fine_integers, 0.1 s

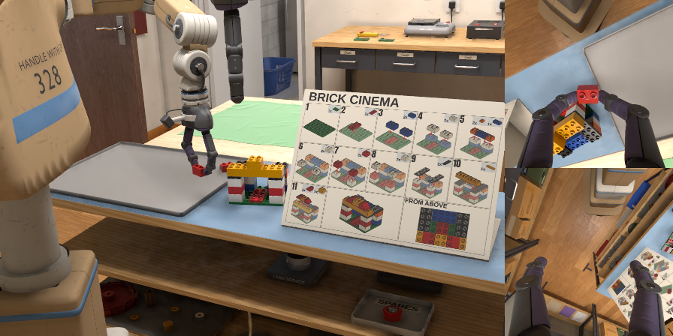R 376 -163 410, 0 0 -100, 0 100 0, 126, tips 0 -74 146, 0 74 147. L 295 339 100, 0 0 -100, -61 79 0, 25, tips 0 20 145, 0 -21 146. Base. Camera 361 -989 594, 4 93 -36, 100 -6 -5
37565,-16340,40954,-4,-31402,29,12610,0,-7440,14611,0,7365,14673,29471,33896,10014,-10146,29732,-43,2452,0,1976,14501,0,-2136,14618,0,0,0

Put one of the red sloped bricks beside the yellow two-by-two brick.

37536,-16326,40982,-3,-31409,7,12610,0,-7436,14613,0,7360,14675,33398,33795,11748,-6847,30649,75,987,0,-915,13014,0,2268,12021,5,-4,-1
